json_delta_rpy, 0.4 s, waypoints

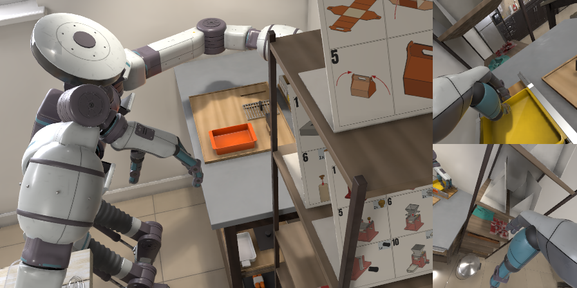R 383 -341 1305, 0 0 -100, 100 0 0, 119, tips 21 -14 152, 30 130 154, 6 130 155. L 847 286 914, 2 -9 -100, -19 98 -9, 2, tips 22 -46 152, 35 -69 155, 8 -67 155. Base. Camera 613 -1042 2038, -11 73 -67, 99 5 -10

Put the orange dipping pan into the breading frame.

{"right": {"position": {"x": -0.2, "y": -0.2, "z": -0.1}, "thumb": {"thumb_x": 0.0, "thumb_y": 0.1, "thumb_z": 0.0}, "index": {"index_x": 0.0, "index_y": -0.1, "index_z": 0.0}}, "left": {"position": {"x": 0.0, "y": -0.2, "z": 0.1}, "grip": 0.12, "thumb": {"thumb_x": -0.5, "thumb_y": 5.3, "thumb_z": 1.2}, "index": {"index_x": -0.1, "index_y": -6.5, "index_z": 0.0}, "middle": {"middle_x": 0.5, "middle_y": -8.1, "middle_z": 0.0}}}
